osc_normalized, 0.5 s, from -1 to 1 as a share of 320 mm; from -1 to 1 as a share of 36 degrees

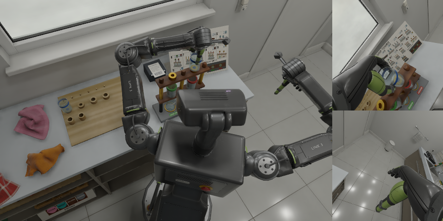R 489 -374 1134, -1 1 -100, 58 -82 -1, 96, tips 15 -12 123, 21 106 124, 4 106 125, -13 107 122, -28 104 102. L 518 82 1200, -1 -1 -100, -97 -25 1, 51, tips 14 -12 124, 23 -78 125, 6 -79 125, -10 -43 56, -22 -42 51. Base. Camera -262 68 1941, 51 10 -85, 23 -97 3

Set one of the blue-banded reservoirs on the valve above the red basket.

[0.000, 0.000, 0.000, 0.000, 0.000, 0.000, -1.00, 0.000, 0.000, 0.000, 0.000, 0.000, 0.000, 0.000, 0.000, 0.000, 0.000, 0.000, 0.000, 0.000, 0.000, 0.000, -0.002, 0.006, 0.065, 0.000, 0.000, 0.000, -0.85, -0.002, 0.125, 0.008, 0.004, -0.099, 0.002, 0.000, -0.099, 0.006, 0.000, 0.006, 0.013, -0.001, 0.005, 0.011, 0.000, 0.000, 0.000]
